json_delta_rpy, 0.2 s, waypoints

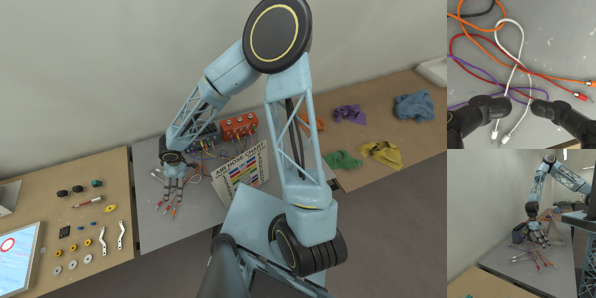R 124 541 91, -13 7 -99, -94 -34 10, 22, tips 0 -24 158, 30 123 159, 0 22 160, -30 125 157. Camera -1 229 866, 42 18 -89, 40 -92 0

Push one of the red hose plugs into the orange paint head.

{"arm": {"position": {"x": -46.5, "y": -1.1, "z": -7.3}, "rotation": {"roll": -1.7, "pitch": -1.4, "yaw": 19.5}, "thumb": {"thumb_x": 0.0, "thumb_y": 0.1, "thumb_z": 0.0}, "index": {"index_x": 0.0, "index_y": 2.2, "index_z": -1.6}, "middle": {"middle_x": 0.0, "middle_y": -0.7, "middle_z": 0.0}, "ring": {"ring_x": 0.0, "ring_y": 0.1, "ring_z": -0.1}}}
